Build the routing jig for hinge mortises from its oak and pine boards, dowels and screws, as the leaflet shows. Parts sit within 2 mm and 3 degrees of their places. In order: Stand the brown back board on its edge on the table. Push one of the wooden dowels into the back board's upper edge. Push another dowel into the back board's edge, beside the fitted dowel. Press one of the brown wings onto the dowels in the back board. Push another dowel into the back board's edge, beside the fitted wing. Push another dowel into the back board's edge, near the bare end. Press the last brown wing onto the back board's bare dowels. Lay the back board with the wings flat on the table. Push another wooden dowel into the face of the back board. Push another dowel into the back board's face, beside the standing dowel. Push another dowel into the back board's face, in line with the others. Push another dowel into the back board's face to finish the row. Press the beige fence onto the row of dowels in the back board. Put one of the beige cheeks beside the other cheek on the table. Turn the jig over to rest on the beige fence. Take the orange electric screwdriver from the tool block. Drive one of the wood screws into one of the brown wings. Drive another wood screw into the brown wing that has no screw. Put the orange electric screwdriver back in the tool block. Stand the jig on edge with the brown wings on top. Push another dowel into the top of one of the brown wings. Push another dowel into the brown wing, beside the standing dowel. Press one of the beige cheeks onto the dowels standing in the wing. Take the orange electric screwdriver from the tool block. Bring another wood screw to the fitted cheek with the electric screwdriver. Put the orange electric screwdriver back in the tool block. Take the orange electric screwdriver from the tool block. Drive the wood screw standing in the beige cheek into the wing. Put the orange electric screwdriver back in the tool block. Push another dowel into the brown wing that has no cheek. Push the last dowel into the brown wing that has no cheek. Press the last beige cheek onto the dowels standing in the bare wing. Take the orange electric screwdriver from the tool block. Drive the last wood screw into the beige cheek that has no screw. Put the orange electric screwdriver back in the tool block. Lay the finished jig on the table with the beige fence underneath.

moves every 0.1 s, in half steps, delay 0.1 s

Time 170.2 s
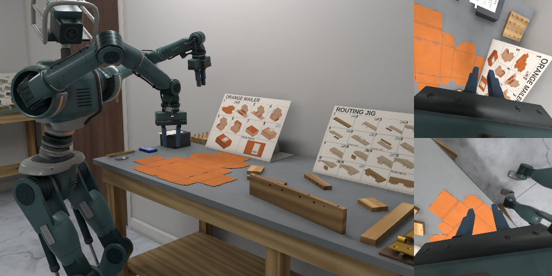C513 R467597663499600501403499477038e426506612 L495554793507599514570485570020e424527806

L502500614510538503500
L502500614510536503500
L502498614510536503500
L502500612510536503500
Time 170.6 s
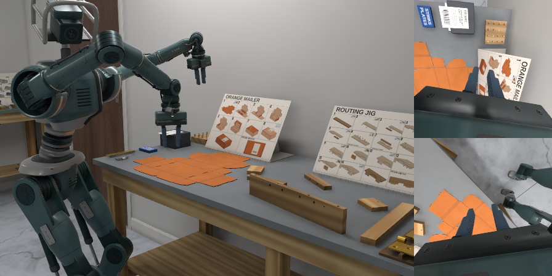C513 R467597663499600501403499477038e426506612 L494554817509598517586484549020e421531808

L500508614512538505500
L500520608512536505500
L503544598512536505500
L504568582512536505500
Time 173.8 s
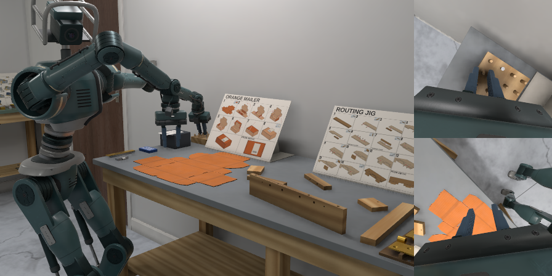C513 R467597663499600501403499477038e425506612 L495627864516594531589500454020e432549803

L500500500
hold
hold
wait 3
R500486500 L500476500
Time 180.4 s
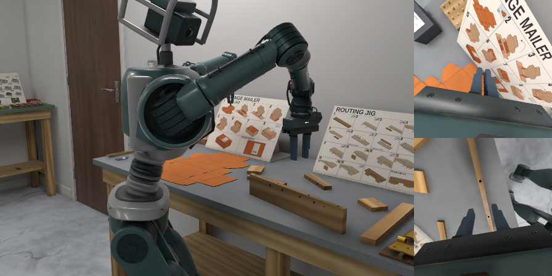C513 R572591592499600500416499446038e548504528 L529574791505594534599500487006e482536713

R500504500 L500504500
R500514500e500514500 L500514500e500514500
R500532500e500532500 L500532500e500532500
R500546500e500544500 L500546500e500544500
R500552500e502548500 L500552500e498548500
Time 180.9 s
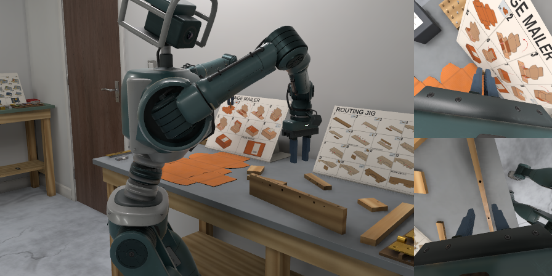C513 R572594592499600500416499446038e548507528 L529577791505594534599500487006e482539713

R500550500e502548500 L500550500e498546500
R500540500e500542500 L500540500e500542500
R500522500e496530498 L500522500e504532498
R500506500e496512498
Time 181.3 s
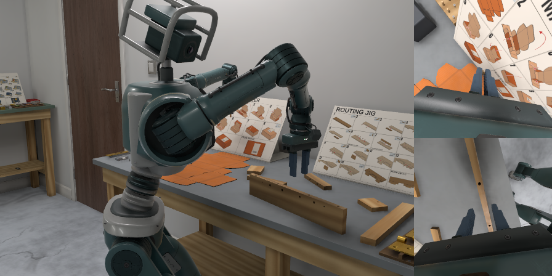C513 R571605592499600500416499446038e548517529 L529588791505594534599500487006e482548713

L500500500
hold
hold
hold
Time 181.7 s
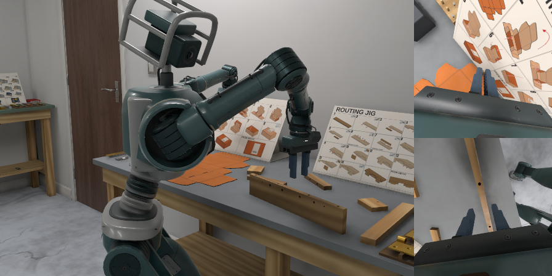C513 R571605592499600500416500446038e548518528 L529588791505594534599500487006e482550713

R506500472500492500503 L516500477500496500500
R510498443500482500500 L532500450498490500500
R516496413500472500500 L547498425498486500500
R517496399500466500500 L556498414496484500500
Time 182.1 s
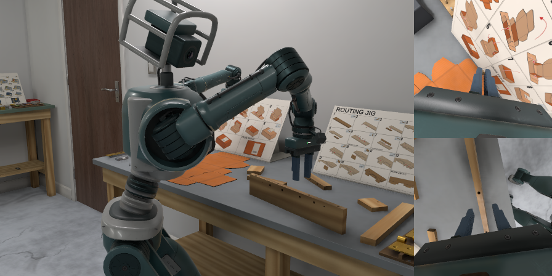C513 R573605584499600500421500439041e548518523 L534589784503594534600500491006e480551713

R520496391500464500500e487500405 L561502408496484500500
R520496389500464500500e481506404 L563502404496482500500
R518496387498464500500e481526396 L563502404496482500500
R518496387498464500500 L565500404496482500500
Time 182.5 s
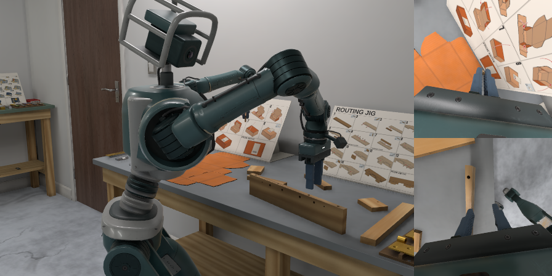C513 R577604564500600501437500422041e546518503 L545589768500594533600500502006e481551713

R520496389498464500500 L563500406498482500500
R520496391498464500500e466538411 L561500406498482500500
R520496389498464502500e462544413 L561502404498482500500
R518498387500464502500e459536427 L557500402498482500500
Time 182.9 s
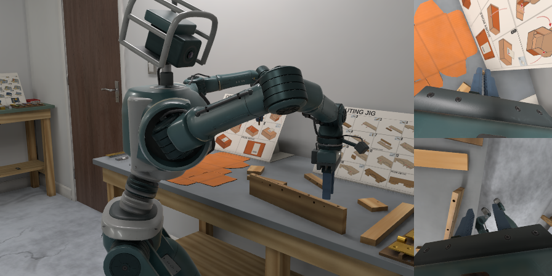C513 R581603538500600500463500407041e540526482 L560589745495595531599500517006e489548712

R518496387500464500500e456528437 L543502397498482500500
R518494391498464500500e458538441 L526504392498482500500
R517494397498466500500 L504508390498482500500
R517498407498470500500 L486510391498482500500e500492498
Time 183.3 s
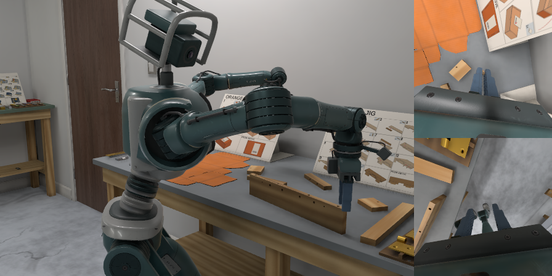C513 R586602514500600500489500401041e531534467 L568589723491595530595500530006e498544709

R513498425498476500500 L474510392498482500500
R510498445500482500500 L468510391498482500500
R504500470500490500500 L468510391498482502500
L466510389498482502500
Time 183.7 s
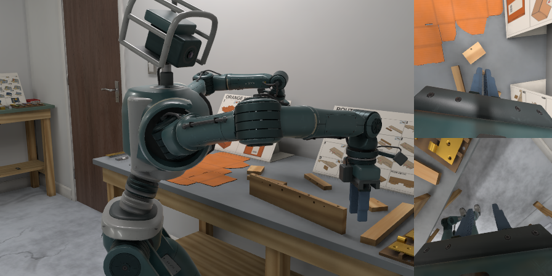C513 R588602500500600501505501400041e525538461 L563592700487595528591500542006e498544708

R500500500 L465510393498482502500
L466512391500482500500e527486486
L466510389500482500500e533480480
L468510391500482502500
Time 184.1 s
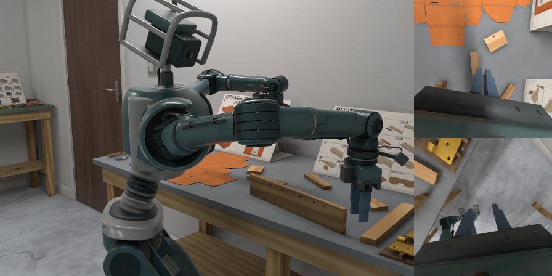C513 R588602499500600500505500400041e525538460 L556594677484595527585499553006e503542706

L466510389498480502500
L466512389498480502500
L466510389500482500500
L467514393500482502500e558478452
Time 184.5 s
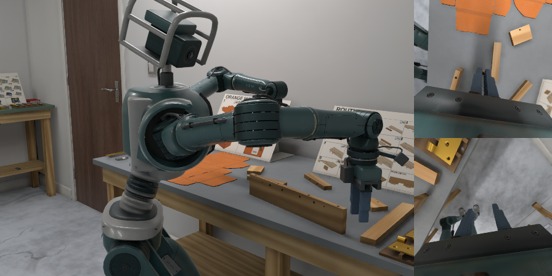C513 R588602499500600500505500400041e525539460 L549596654479595525577500564006e513539700

L473528406500482502500
R500500500 L479546426500484502500
L489554457500490500500
L495550482498494500500
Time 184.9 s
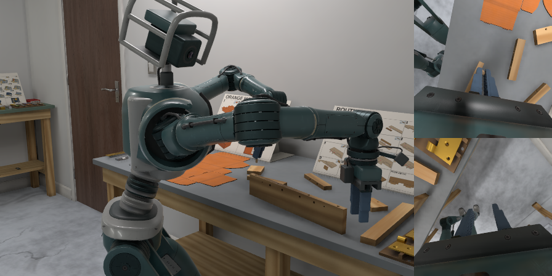C513 R588602499500600500505500400041e525538460 L543603636475594524569500572006e525537691

L498530496498496500500
L500512500
hold
hold
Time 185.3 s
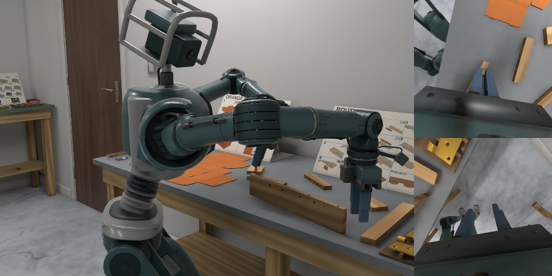C513 R588602499500600500505500400041e525538460 L543608635475594522567500574006e527540689

L502506500
L504512500
L504514500
L500514502
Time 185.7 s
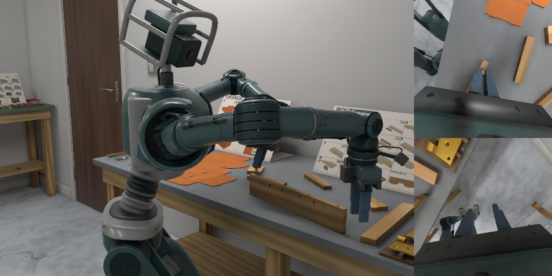C513 R588602499500600500505500400041e525538460 L544610635475594522567500574006e527540689

L496512502
L496510504
L498508502
L500508502
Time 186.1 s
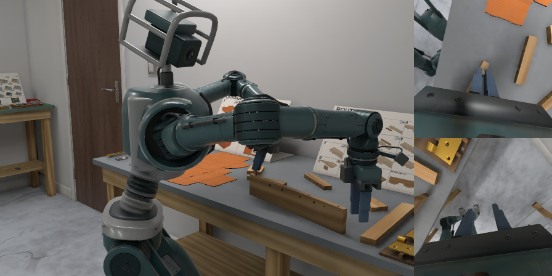C513 R588602499500600500505500400041e525538460 L543612635475594522567500574006e528542689

L500508500
L498508502
hold
hold
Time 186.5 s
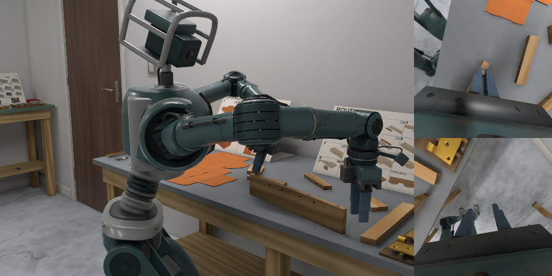C513 R588602499500600500505500400041e525538460 L543613635475594522567500574006e528542689

L500506502500500500514
hold
hold
hold
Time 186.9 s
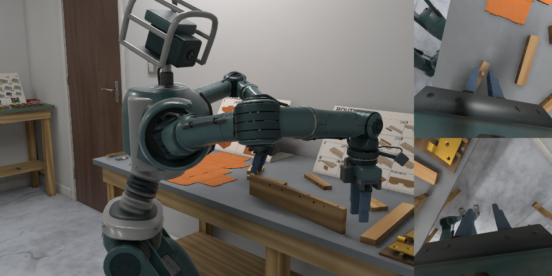C513 R588602499500600500505500400041e525538460 L543614635475594523567500574020e528542689

L500496500
L500482500
L498470498
L491476489
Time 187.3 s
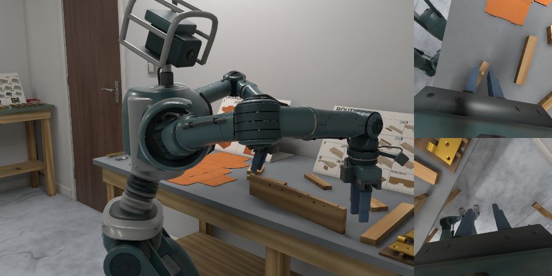C513 R588602499500600500505500400041e525538460 L543613635475594522567500574020e527542690

L483490481
L487502483
L494508494
L500516500
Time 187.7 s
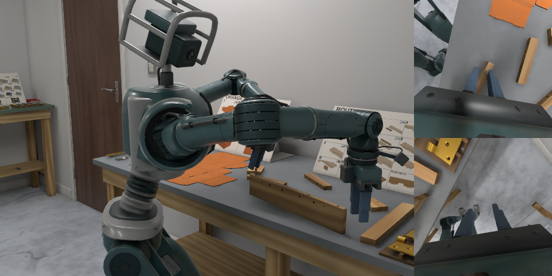C513 R588602499500600500505500400041e525538460 L541610632475594523567500574020e528540688

L500520500
L500524500
L500530500
L500534500
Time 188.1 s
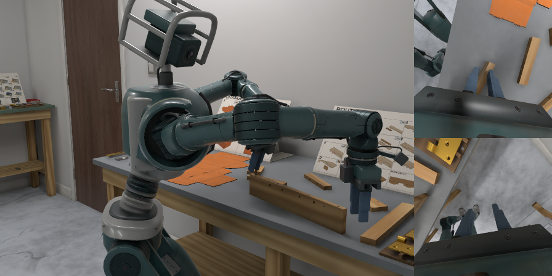C513 R588602499500600500505500400041e525538460 L540612632475594523567499574020e529541688

L500536500
L500534500e504510496
L500528500
L500518500
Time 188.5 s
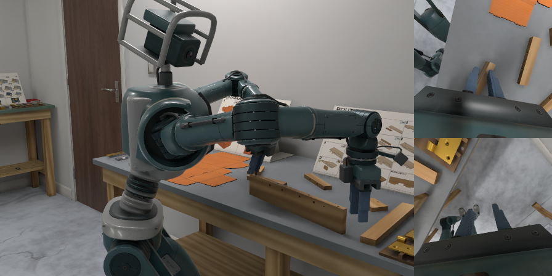C513 R588602499501600500505500400041e525538460 L540613632476594525567498574020e530542687

L500508500
L500506500
hold
hold
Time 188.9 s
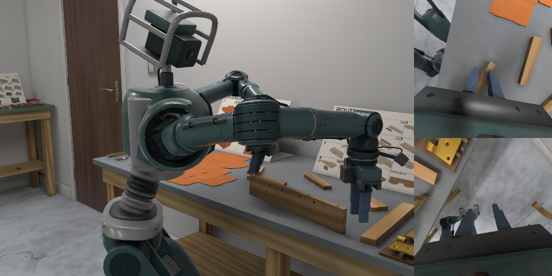C513 R588602499500600500505500400041e525539460 L541613632475594523567499574020e529541687

hold
L500488500
L500468500
L500456502
L500460500
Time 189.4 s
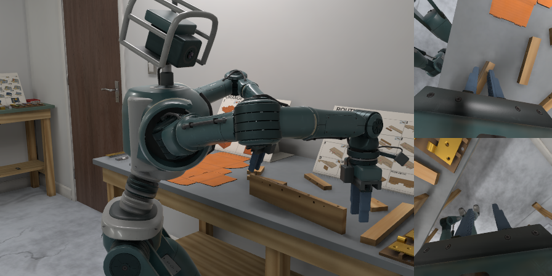C513 R588602499500600500505500400041e525538460 L541610632475594523567500574020e529540688

L500476500
hold
hold
hold
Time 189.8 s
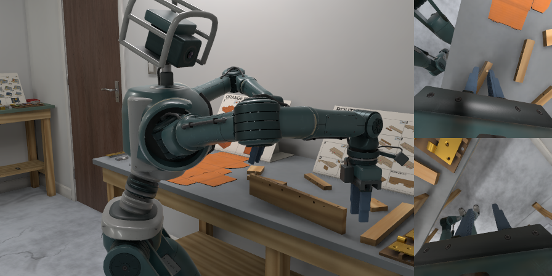C513 R588602499500600500505500400041e525538460 L541605632475594522567500574020e527538689

B499501500
B496503498
B493506497
B489510495
B485514493
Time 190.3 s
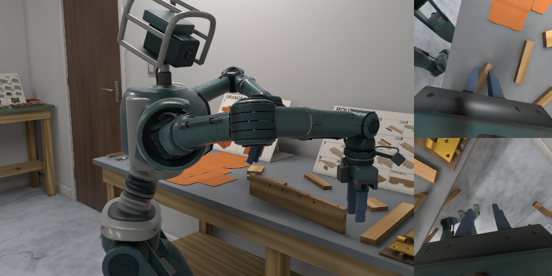C513 R586602500500600500505500400041e523538461 L539605633475594523568500574020e526538689

B481517491
B477520490
B474523489
B471526488
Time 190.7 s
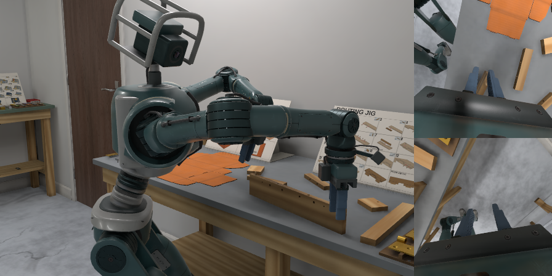C513 R575602504500600500502500400041e512538466 L531605638476594523570500572020e521538694

B468528486
B466530485
B463533483
B461535482
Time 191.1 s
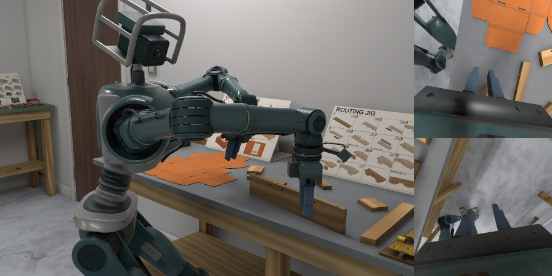C513 R557602510500600500498500400041e493538475 L519605647477594524573500569020e512538702

B459537482
B458538482
B456540481
B456540480
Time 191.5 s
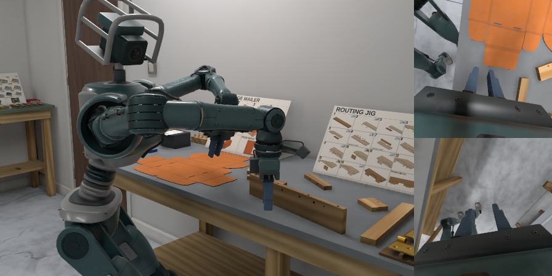C513 R538602519500600500493500400041e470538488 L507605657478594525576500565020e500538714

B454542479
B454541479
B454541480
B454541480
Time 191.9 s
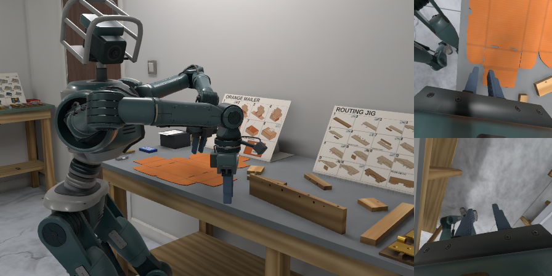C513 R511602532500600500486500401041e444538504 L489605672480594527580500560020e488538728

B455541480
B456540480
B458538481
B459537482
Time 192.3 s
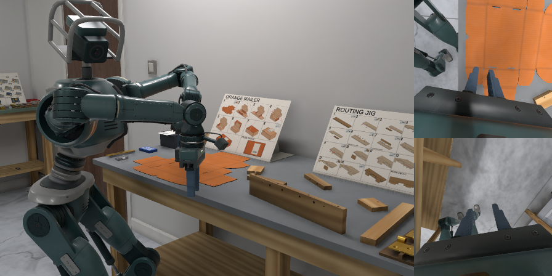C513 R488602546500600500481500402041e420538521 L475605686481594528583500555020e477538742

B461535483
B463533483
B466531484
B468529486
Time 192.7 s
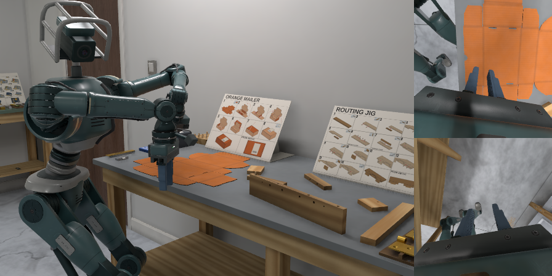C513 R470602558500600500476500403041e400538537 L463605699483594529586500551020e468538755

B471525488
B474522489
B478519490
B482517492
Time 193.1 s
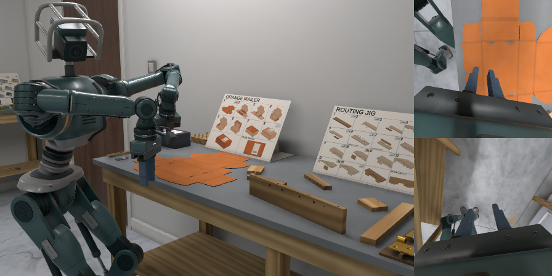C513 R456602568500600500472500404041e385538550 L455605709484594529588500548020e461538765

B486513493
B489510495
B492506497
hold
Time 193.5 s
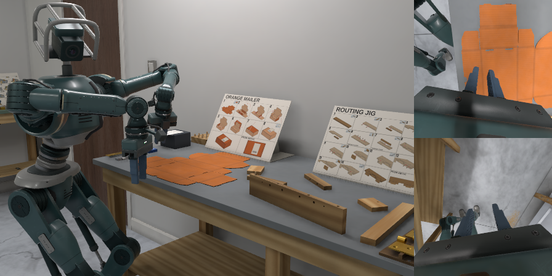C513 R450602572500600500470500404041e377538557 L451605714484594530589500546020e458538771

hold
hold
hold
hold
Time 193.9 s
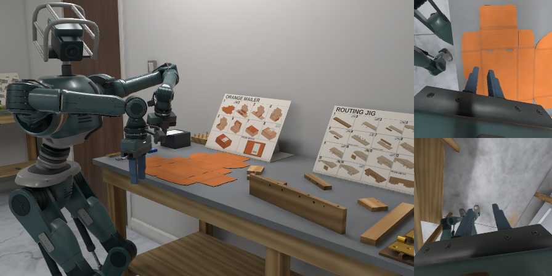C513 R450602573500600500470500404041e376538558 L451605714484594530589500546020e458538771

hold
hold
L519496521500502500500
L537490547498504500500
L553486570496506500500
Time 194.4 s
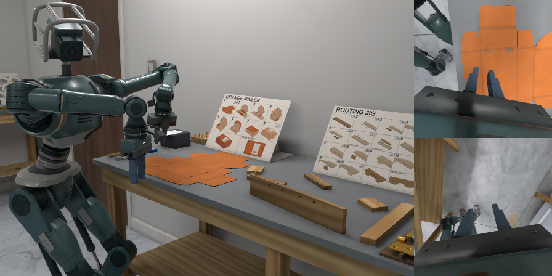C513 R450602573500600500470500404041e376538558 L452605715484594530589500546020e457538773

L563484581496508500500
L568482587498508498500
L570482589498508498500e458508557
L570482589498508500500
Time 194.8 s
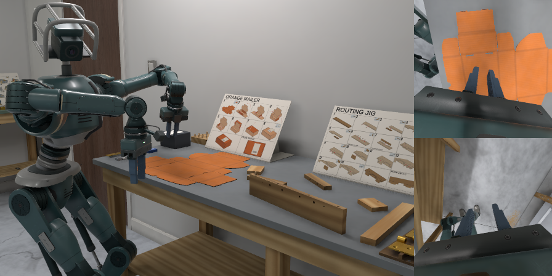C513 R450602573500600500470500404041e376538558 L465601732486595528591501541020e449541788

L572480589498508500500
L572480589498508498500
L572480589498508498500
L572482589498508498500
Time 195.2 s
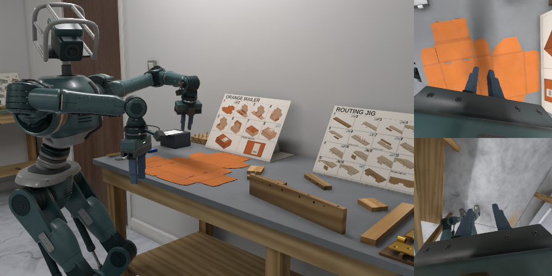C513 R450602573500600500470500404041e376538558 L479597751488596526593502536020e441543797

L572482589498508498500
L572482589498508498500e492494505
L570482589498508498500
L570480589498508498500
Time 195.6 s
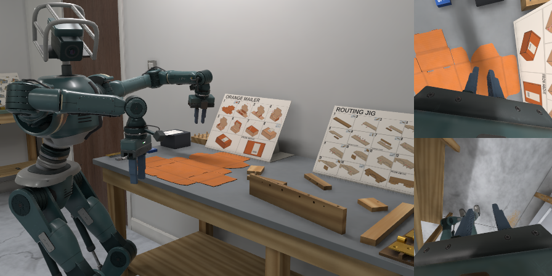C513 R450602573500600500470500404041e376538558 L494594770490596525595502531020e438544800

L566484591498508498500
L555492598498510498500
L537502605498510498500
L511514607498508498500
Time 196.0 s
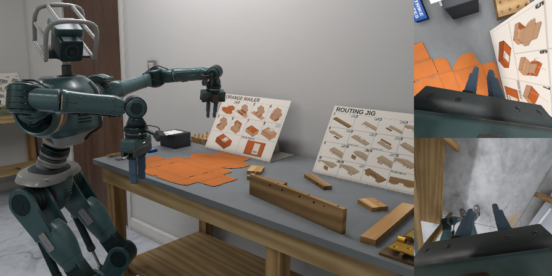C513 R450602573500600500470500404041e376539558 L507591790491597523597503525020e440544798

L490524608498508498500
L476530607498508496500
L471532604498508498500
L467532602498508498500
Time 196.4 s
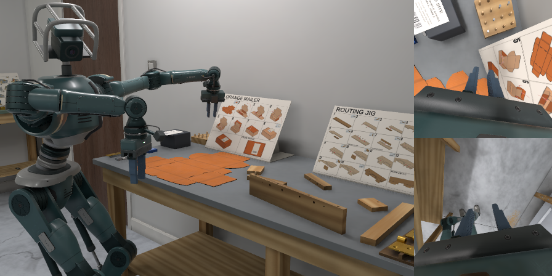C513 R450602573500600500470500404041e376539558 L505595812494598521598502519020e434548804

L467534604498508498500
L467534604498508498500
L467534604498508498500
L467532602498508498500
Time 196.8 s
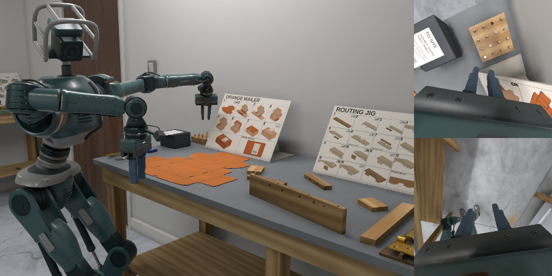C513 R450602573500600500470500404041e376539558 L499601831496598520599501514020e427552809

L467536600498508500500
L474548584498508500500
L481560565500506498500
L489560537500506498500
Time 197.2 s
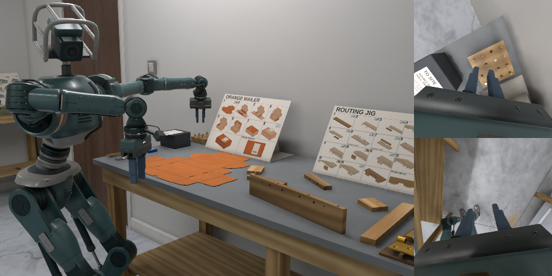C513 R450602573500600500470500404041e376539558 L492609853497598518600501508020e426555809

L495552516
L500530502
hold
hold
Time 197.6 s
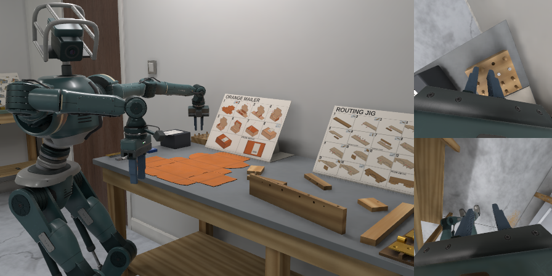C513 R450602573500600500470500404041e376539558 L489621859499598517600500505020e428558808

L500500500
L500504500
L500516500
L500528500
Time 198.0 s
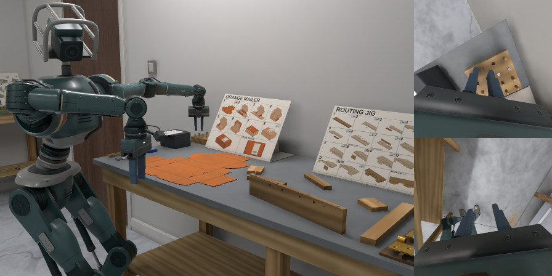C513 R450602573500600500470500404041e376539558 L490621859499598517600500505020e428558808

L500532500
L500528500e506500498
L500516500
hold
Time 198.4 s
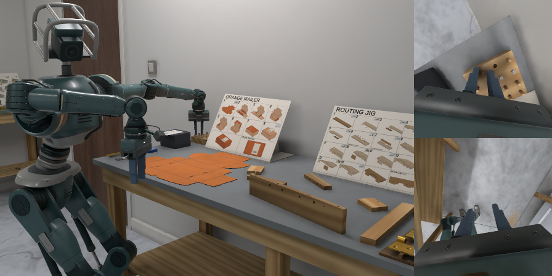C513 R450602573500600500470500404041e376538558 L489627859499598518600500505020e430559807

hold
L500500500500500500480
hold
hold
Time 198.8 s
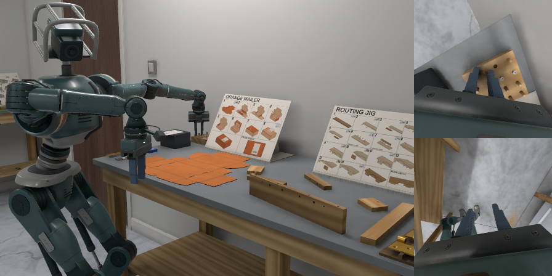C513 R450602573500600500470500404041e376538558 L490628859499598517600500505018e430559807

hold
hold
hold
hold
